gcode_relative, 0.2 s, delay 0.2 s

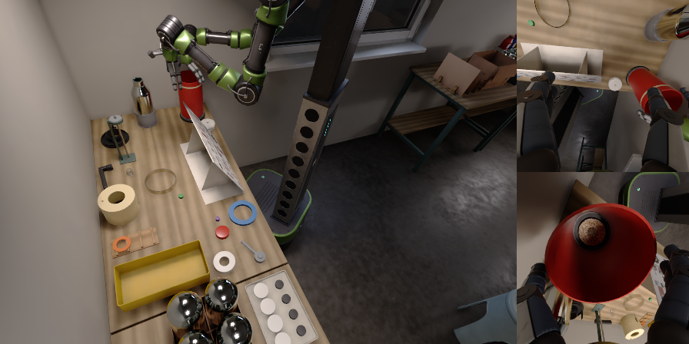R 593 66 237, -19 0 -98, -98 -2 19, 126, tips 0 -88 137, 12 87 138, -12 87 138. L 473 295 389, 0 0 -100, 83 -56 0, 126, tips 0 75 145, 12 -74 147, -12 -74 147. Base. Camera -335 1091 1041, 27 -62 -74, -86 -50 11

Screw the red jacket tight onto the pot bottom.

T1 G91 G1 X0.0 Y0.0 Z0.0 A0.2 B-0.1 C0.1 S126.1
